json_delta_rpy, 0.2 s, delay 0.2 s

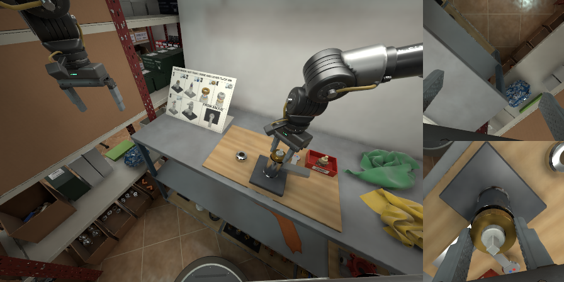R 460 -263 151, 0 0 -100, 89 45 0, 47. L 542 327 309, 0 0 -100, 0 100 0, 110. Base. Camera 133 -3 543, 72 -3 -70, -4 -100 0

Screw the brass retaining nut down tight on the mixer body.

{"right": {"position": {"x": 0.9, "y": -0.1, "z": -0.1}, "rotation": {"roll": 0.0, "pitch": 0.0, "yaw": -23.6}, "grip": 0.33}}
